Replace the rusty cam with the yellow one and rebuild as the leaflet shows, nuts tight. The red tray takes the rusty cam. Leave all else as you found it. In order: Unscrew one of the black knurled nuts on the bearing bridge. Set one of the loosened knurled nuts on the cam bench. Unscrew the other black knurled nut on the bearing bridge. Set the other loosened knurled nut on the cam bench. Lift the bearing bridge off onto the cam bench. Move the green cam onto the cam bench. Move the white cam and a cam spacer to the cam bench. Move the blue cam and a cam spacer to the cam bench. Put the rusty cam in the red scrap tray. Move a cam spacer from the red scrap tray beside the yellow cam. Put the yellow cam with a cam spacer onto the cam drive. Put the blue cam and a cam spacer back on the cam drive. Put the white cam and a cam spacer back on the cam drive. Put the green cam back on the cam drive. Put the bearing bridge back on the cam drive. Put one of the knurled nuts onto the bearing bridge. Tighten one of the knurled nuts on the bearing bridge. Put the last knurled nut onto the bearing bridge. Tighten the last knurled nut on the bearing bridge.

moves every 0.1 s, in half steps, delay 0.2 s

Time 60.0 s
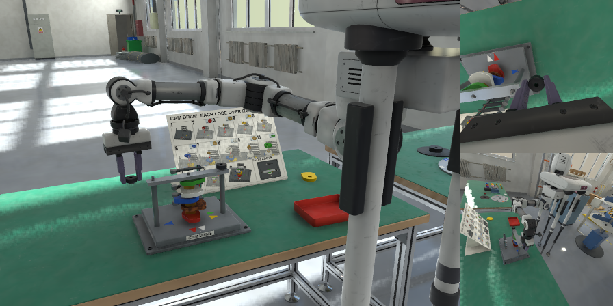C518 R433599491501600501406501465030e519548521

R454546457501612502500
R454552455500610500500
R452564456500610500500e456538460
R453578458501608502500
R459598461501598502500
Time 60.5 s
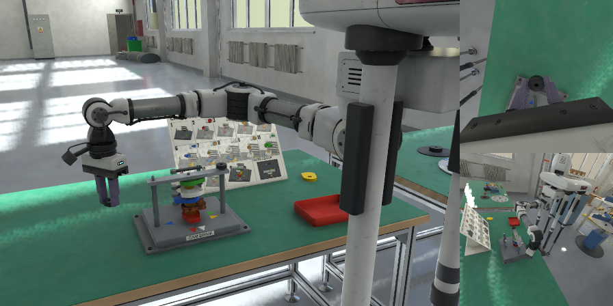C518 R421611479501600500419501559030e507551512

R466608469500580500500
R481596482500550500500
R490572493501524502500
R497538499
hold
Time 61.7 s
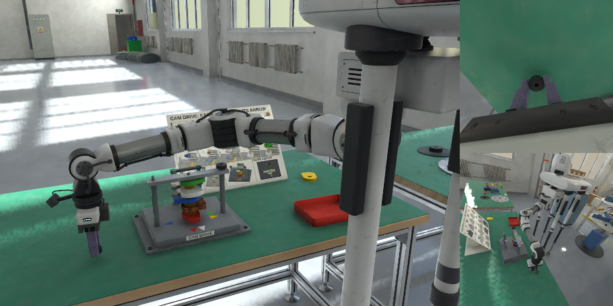C518 R413639471500600501475499597030e498567501

R500508500
hold
hold
R500502500
hold
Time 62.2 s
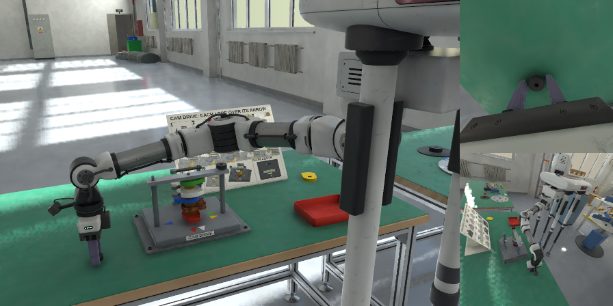C518 R413643471500600500475500597046e497569500

hold
hold
R500474500
R500446500500502500500
R506410504500506500500
R515390509500514500500
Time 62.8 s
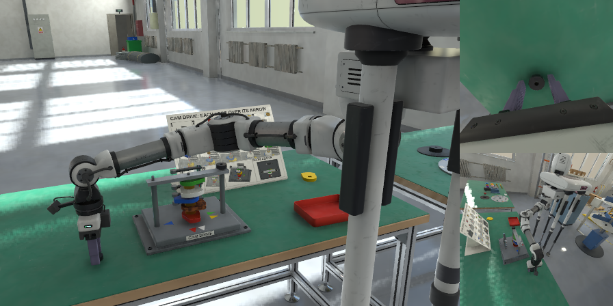C518 R413640471500600500475500597046e497569500

R528378518500528500500
R544382524499542498500
R561392538499558498500
R574404548499572498500
R586420556499586498500e580458561
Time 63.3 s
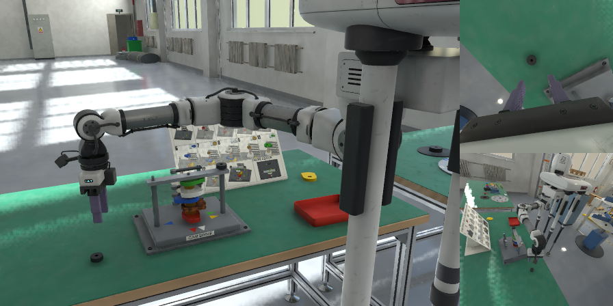C518 R420612475500600500499500600046e503554508

R594432559499594498500e590464560
R601446564499600498500e600466558
R606456566499604498500e607468553
R609468567498606496500
R607474568498608496500
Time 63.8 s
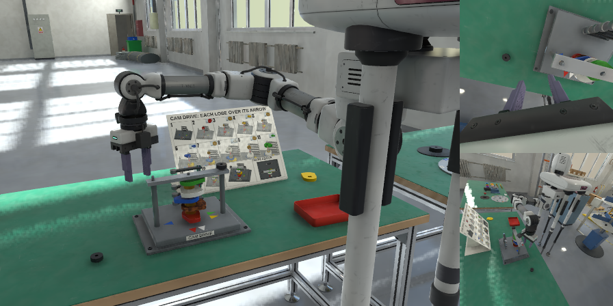C518 R443594490499600500571500571046e524543523

R605480567499608498500
R606486566499606498500
R607490568499606498500
R605494569499606498500e618482504
R600500563499600498500
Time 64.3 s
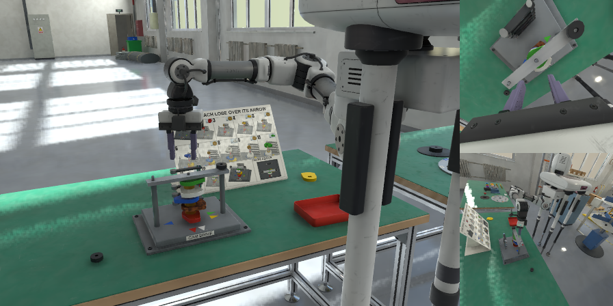C518 R470588508499600500599501484046e554535532

R591508556499590498500
R564522541499564498500
R537532523499538498500
R513526510
R504510505
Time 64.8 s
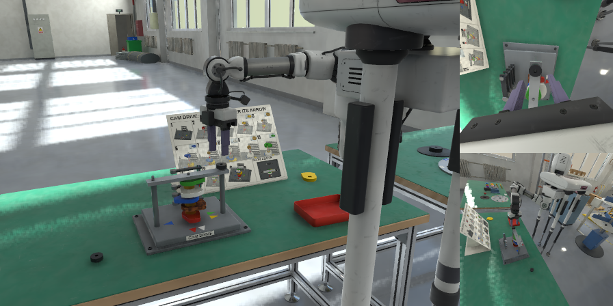C518 R491590522500600500562500422046e581532531

R503500501500500500500
hold
hold
R498522501
R496542502
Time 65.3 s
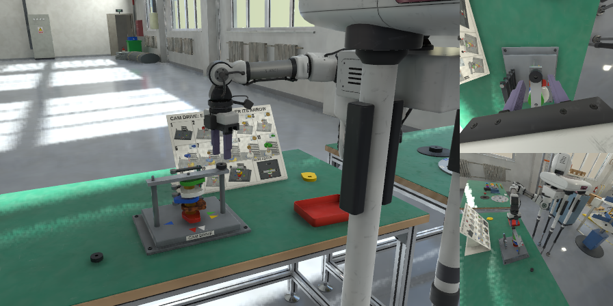C518 R493592522500600500559500419046e583532531

R498544501
R498532501
R500516500
hold
hold
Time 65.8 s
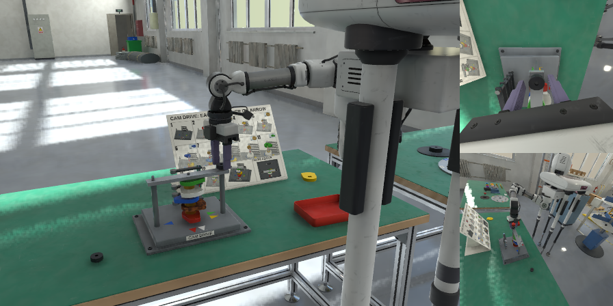C518 R492601522500600500559500419046e582536532

R500500500500502500469
R500502500
hold
hold
hold
hold
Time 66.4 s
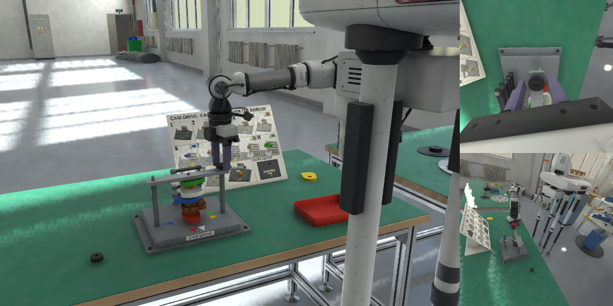C518 R492601522500600500558500419036e582536532

hold
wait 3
R501500502500450500500e502518504
R501500502500400500500
R501500502501374502500
R500500500501374502500
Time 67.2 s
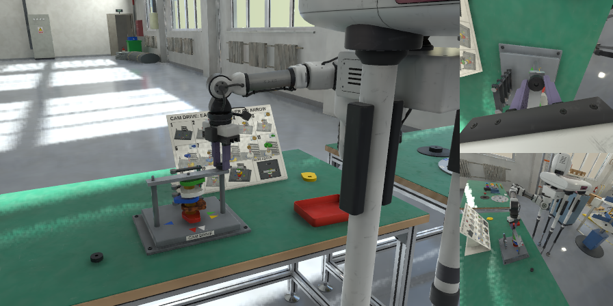C518 R492601522500600500567500426030e582537533

R501500502501374502500
R501500502501374502500
R501500502499374503500
R501500502499374503500
R501500502499372503500
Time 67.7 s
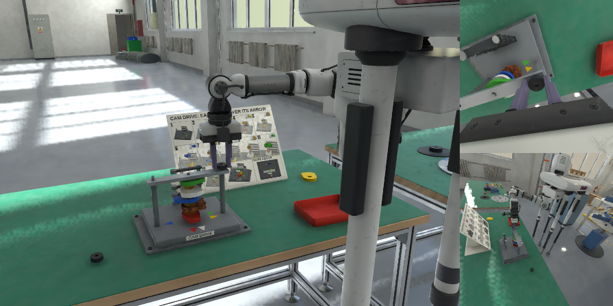C518 R492601522501600500592499538030e582543534

R501500502499372503500
R501500502499374503500
R501500502499374503500
R501500502499374503500e501524502
R501500502498374501500
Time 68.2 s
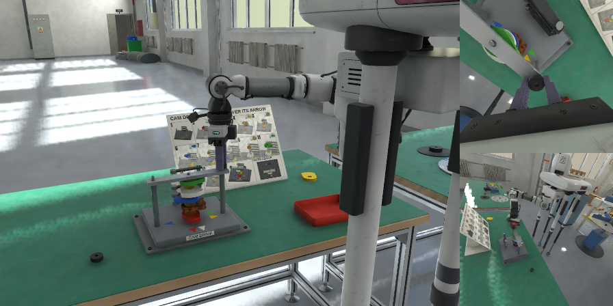C518 R492601522500600500506500600030e582548535

R501500502498374501500
R501500502498374501500
R501500502500374500500
R501500502501374502500
R501500502501372502500
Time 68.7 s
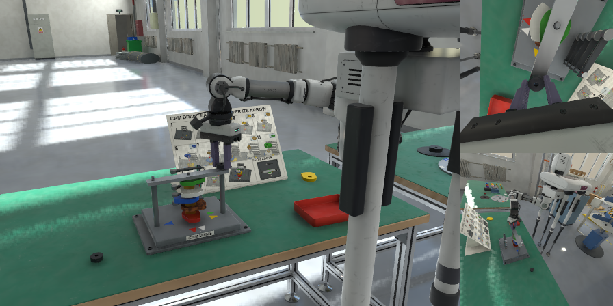C518 R492601522500600500413500549030e581553535

R501500502501372502500
R501500502499374503500e502498499
R501500502499374503500e504484498
R501500502499374503500
R501500502499382503510
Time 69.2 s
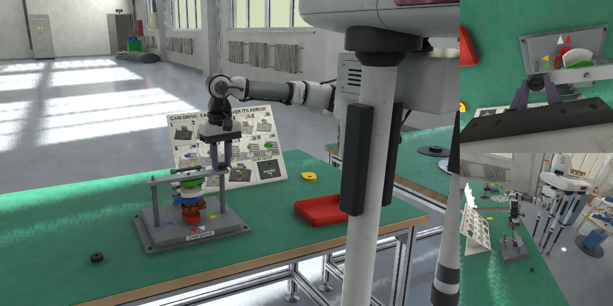C518 R492601522501600500418500442030e581554535

R501500502499418503509
R501500502500468500500
R501500502500538500500
R499500498500592500500
R499500498500620500500
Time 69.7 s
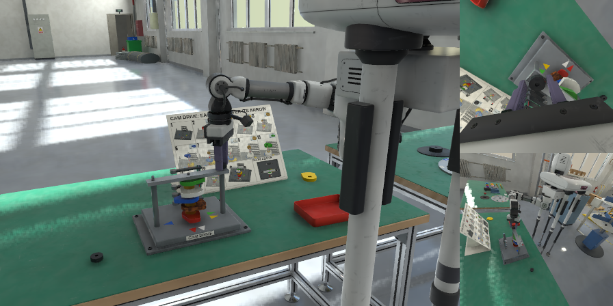C518 R492601523501600500472501404040e581554535

R500500500500626500500
R500500500500626500500
R500500500500626500500
R500500500499626498500
R500500500499628498500
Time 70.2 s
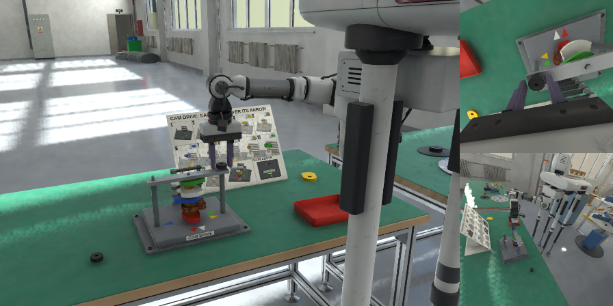C518 R492601523500600500403500477039e582550535

R500500500500626500500e501486497
R500500500500626500500
R500500500500626500500
R500498500500626500500
R499500498500626500500e503480497
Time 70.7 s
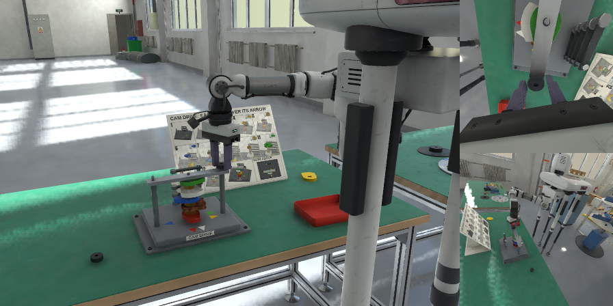C518 R492601523500600500438500578039e582545534

R500500500499626498500
R500500500499626498500
R500500500501628497500
R500500500501628497500e498476495
R498498501500626500500
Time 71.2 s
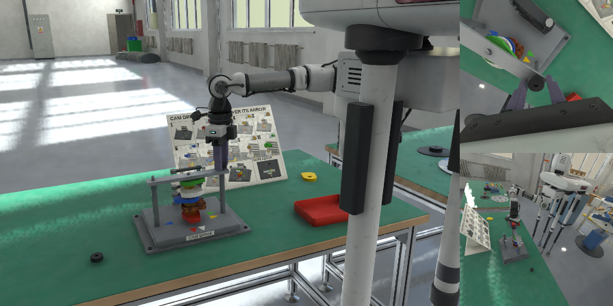C518 R492601523500600500543500590039e582539533

R500500500500626500500
R500500500500626500500
R500500500500626500500
R500500500499626498500e498480495
R500500500499626498500e501504502
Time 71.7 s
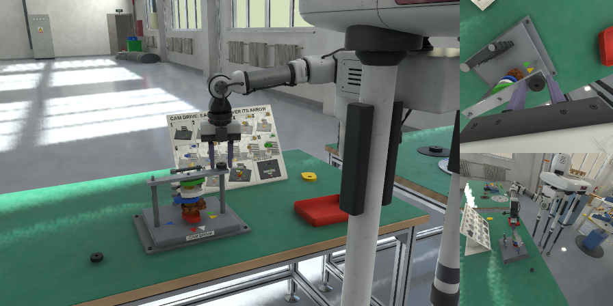C518 R492601523500600500600500500039e582532531

R500500500499620498476
R500500500500582500500e499494498
R500498500500540500500
R500500500500512500500
hold
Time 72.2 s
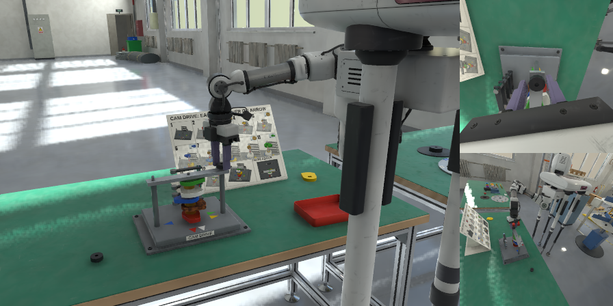C518 R492601522500600500561500420039e582529530

hold
hold
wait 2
R499500503500450500500
R499500503500400500500
R499500503501374502500
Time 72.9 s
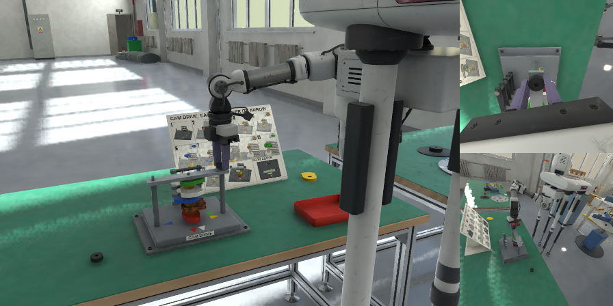C518 R492601522500600500560500420030e582529530

R499500503501372502500
R501500502501372502500
R499500503501372502500
R501500502499372503500
R501500502499372503500
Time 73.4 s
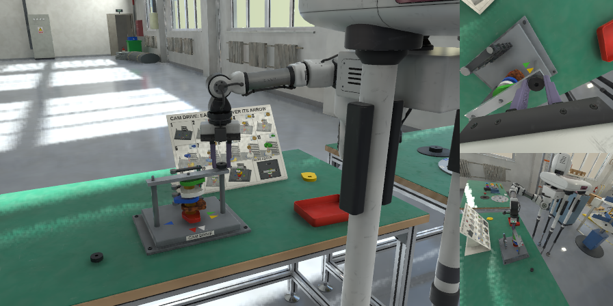C518 R492600522501600500599499516030e582535532

R501500502499372503500
R501500502499372503500
R501500502499372503500
R501500502499372503500
R501500502498372501500e500530504
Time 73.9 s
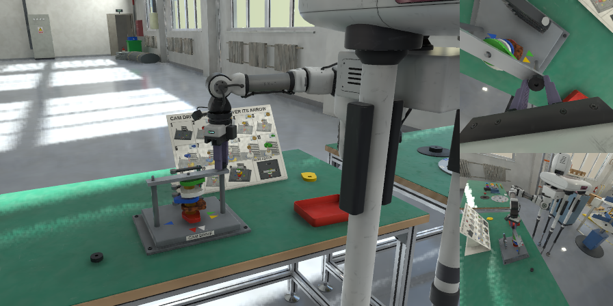C518 R492600522501600500528500596030e582542534

R501500502498372501500
R501500502498372501500
R501500502500372500500
R501500502500372500500
R501500502501372502500
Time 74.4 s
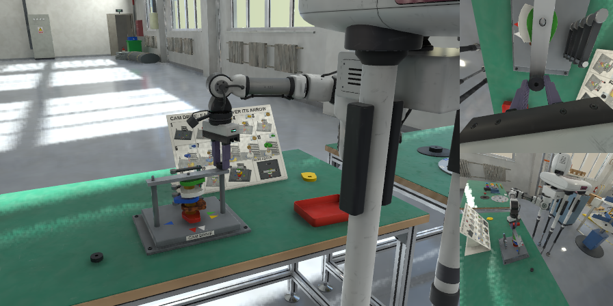C518 R492600522500600500426500567030e582548535

R501500502501372502500
R501500502499372503500
R501500502498372501500
R501500502501372502500
R501500502501372502500
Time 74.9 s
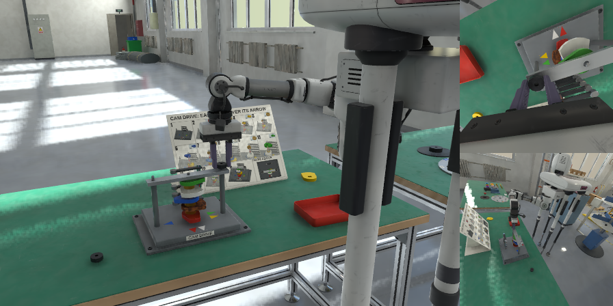C518 R492600522500600500404500473030e581552535

R501502502499380503510
R501502502498418501509
R501502502500468500500
R501502502500536500500
R500500500500592500500
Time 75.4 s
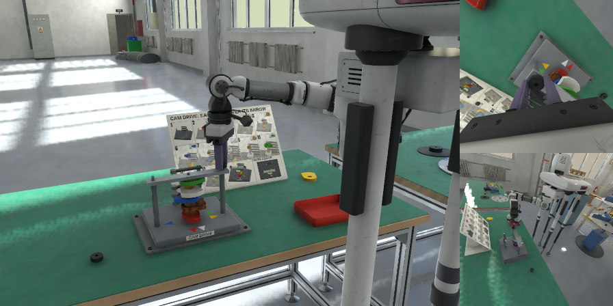C518 R492600522500600500474500404034e581555535

R499498498499620498500e500492500
R499500498499626498500
R500500500500626500500
R501500502500626500500
R500500500500626500500e504486498
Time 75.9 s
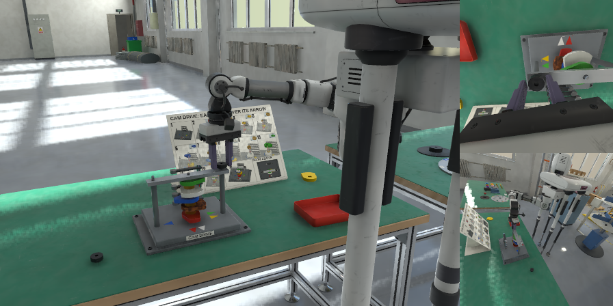C518 R492600523500600500410500457039e581553535

R499500498499628498500
R500500500499626498500
R500498500500626500500e504488498
R500500500500626500500
R500500500499626498500
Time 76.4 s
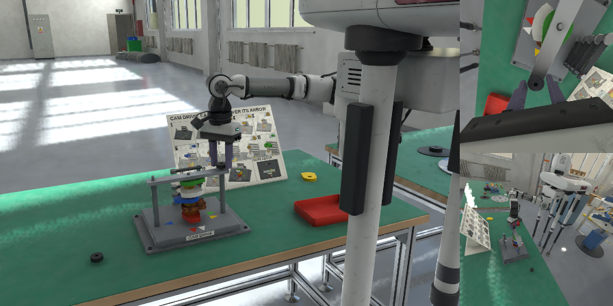C518 R492600523500600500422500562039e582549535

R500500500499626498500
R500500500502626499500
R500500500502626499500e501482497
R500500500499628498500
R500500500499628498500
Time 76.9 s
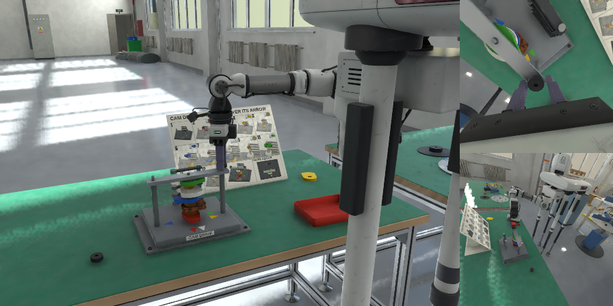C518 R492600523500600500522500598039e582544534

R500500500500626500500
R500498500500626500500
R500500500499626498500e499476494
R500500500499626498500
R500500500502626499500
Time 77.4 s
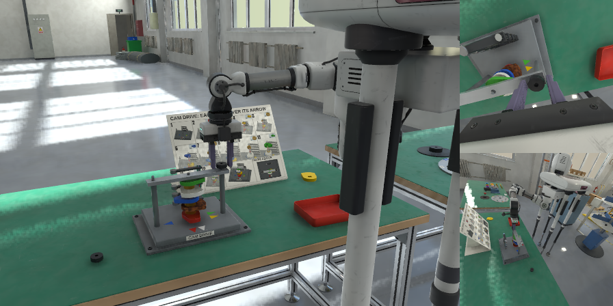C518 R492600523500600500598500522039e582538533

R500498500502626499500e499470492
R500498500500620500476
R500500500497582499500
R500502500499540498500
R498500501500512500500
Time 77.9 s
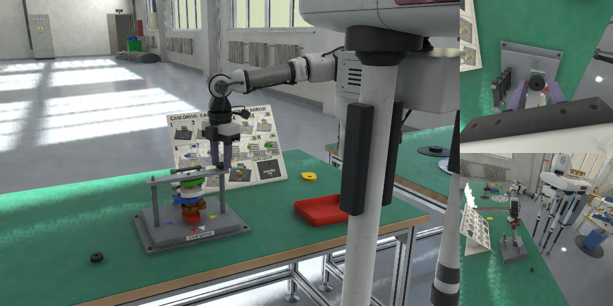C518 R492600523500600500566500425038e582530531

hold
hold
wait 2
R498500501500450500500
R498500501501400502500
R498500501501374502500
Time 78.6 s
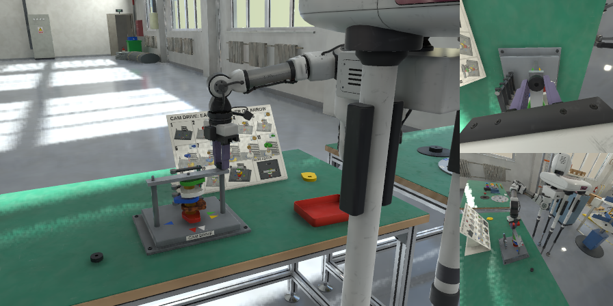C518 R492600522500600500558500419030e582529530

R498500501501372502500
R498500501501372502500
R500500500499374503500
R500500500499374503500
R500500500499374503500
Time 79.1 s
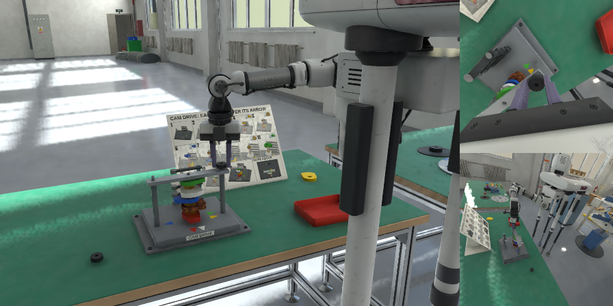C518 R492600522501600500600499506030e582536532

R500500500499374503500
R500500500499374503500
R500500500499372503500
R501500502499372503500
R501500502499374503500
